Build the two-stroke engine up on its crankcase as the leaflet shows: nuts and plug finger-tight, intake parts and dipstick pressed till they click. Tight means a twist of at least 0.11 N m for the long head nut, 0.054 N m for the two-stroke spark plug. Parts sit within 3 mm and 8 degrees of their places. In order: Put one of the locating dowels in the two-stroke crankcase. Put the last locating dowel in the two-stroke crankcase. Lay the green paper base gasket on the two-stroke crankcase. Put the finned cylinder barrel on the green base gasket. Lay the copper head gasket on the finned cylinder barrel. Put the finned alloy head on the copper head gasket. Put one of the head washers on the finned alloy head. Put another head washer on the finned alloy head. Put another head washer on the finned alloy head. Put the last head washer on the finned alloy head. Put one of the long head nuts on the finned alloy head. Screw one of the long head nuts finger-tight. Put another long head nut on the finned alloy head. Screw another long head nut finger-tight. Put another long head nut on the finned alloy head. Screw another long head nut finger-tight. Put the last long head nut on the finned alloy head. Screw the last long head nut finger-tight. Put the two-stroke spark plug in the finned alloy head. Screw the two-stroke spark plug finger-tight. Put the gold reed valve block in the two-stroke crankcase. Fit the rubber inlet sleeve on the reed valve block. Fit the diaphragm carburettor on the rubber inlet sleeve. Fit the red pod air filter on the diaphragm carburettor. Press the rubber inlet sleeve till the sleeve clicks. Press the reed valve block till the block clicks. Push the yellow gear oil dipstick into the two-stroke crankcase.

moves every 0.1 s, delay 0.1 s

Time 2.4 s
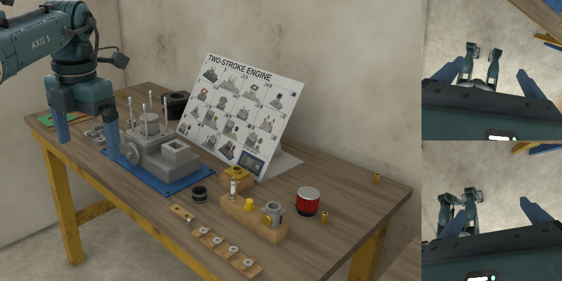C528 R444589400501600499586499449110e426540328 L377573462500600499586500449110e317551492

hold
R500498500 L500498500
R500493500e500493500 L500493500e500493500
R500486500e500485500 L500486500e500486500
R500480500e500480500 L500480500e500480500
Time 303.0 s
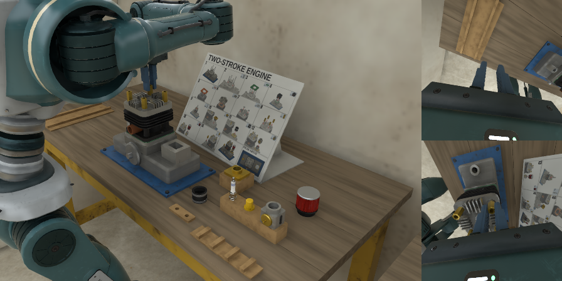C528 R453607526501600500585500553013e499547467 L376598581500600500583500445022e312550543

R500500501500556500500
R500500501500556500500e499497501
R500500501500556500500
R500500501500557500500e499497501
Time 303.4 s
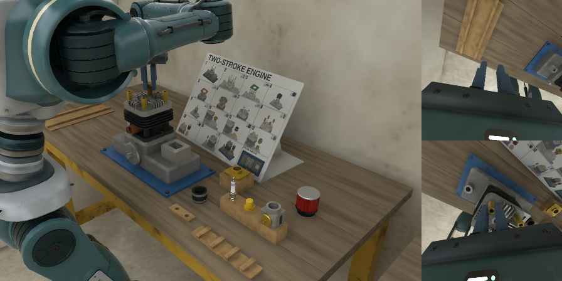C528 R453607526500600500593500463013e499546467 L376598581500600500583500445022e312550543

R500500501500556500500
R500500501500556500500
R500500501500556500500e501497498
R500500500500557500500 Le500504500
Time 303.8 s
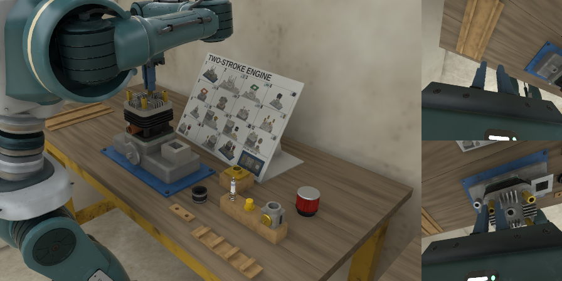C528 R453607526500600500545500411013e499545467 L376599581500600500583500445022e312551543

R500500500500557500500
R500500500500556500500
R500500500500550500500
R500500500500539500500
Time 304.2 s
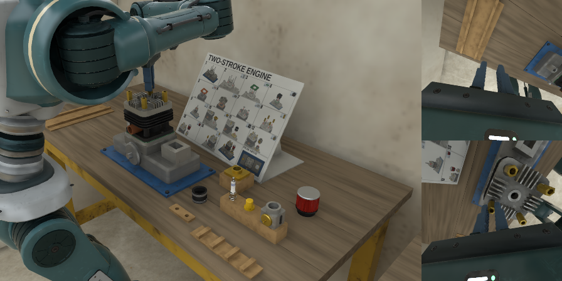C528 R453607526500600500464500407013e499544467 L376599581500600500583500445022e312550543

R500500500500525500500
hold
hold
R500500500500500500500
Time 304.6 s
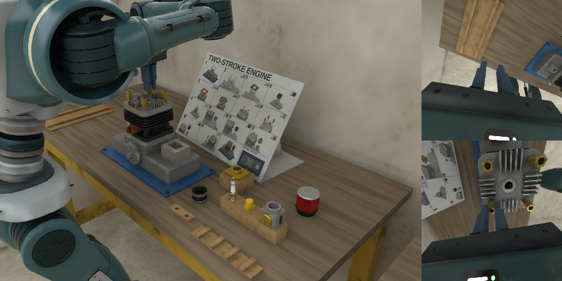C528 R453607526500600500438500422013e499545467 L376599581500600500583500445022e312550543

hold
R500500500500500500515
R500500500500500500508
hold
hold
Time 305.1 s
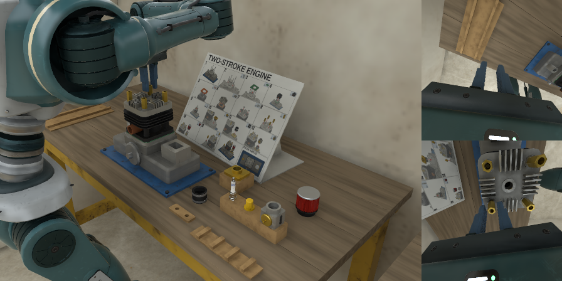C528 R453607526500600500438500422021e499545467 L376599581500600500583500445022e312550543

R500500500500494500500
R500500500500483500500
R500500500500468500500e499499501
R501500500500454500500
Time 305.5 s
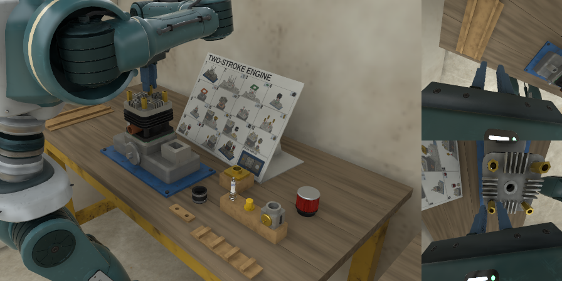C528 R453607526500600500460500409021e499545467 L376599581500600500583500445022e312551543

R500500500500447500500
R500500500500444500500e500502500
R500500500500443500500
R500500500500444500500
